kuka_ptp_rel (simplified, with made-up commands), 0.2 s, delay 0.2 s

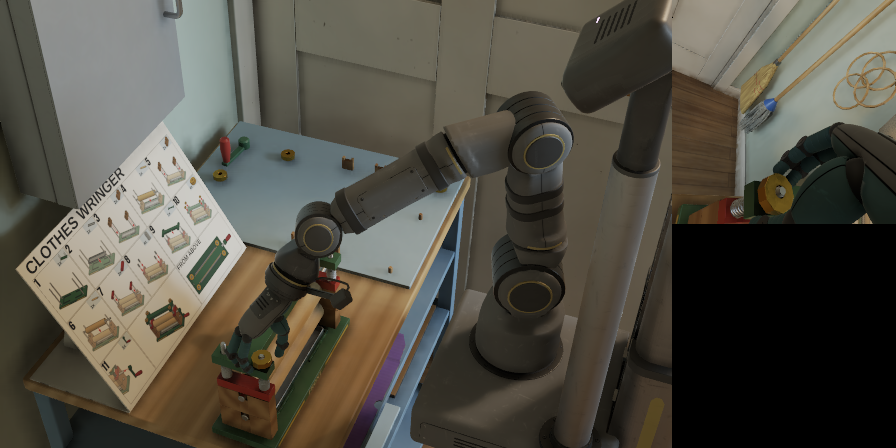R joints -17 -2 16 120 24 29 -36, 375 266 186, -1 -1 -100, 61 79 -1, 37, tips 13 14 104, 18 64 105, 3 64 105. Torso joints 429. Base. Camera -86 1102 1249, 29 -70 -65, -93 -38 -1

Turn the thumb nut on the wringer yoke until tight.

PTP_REL {A1 1.00, A2 9.20, A3 0.86, A4 -11.54, A5 -3.50, A6 16.43, A7 -16.80}
GRIP(37.1)
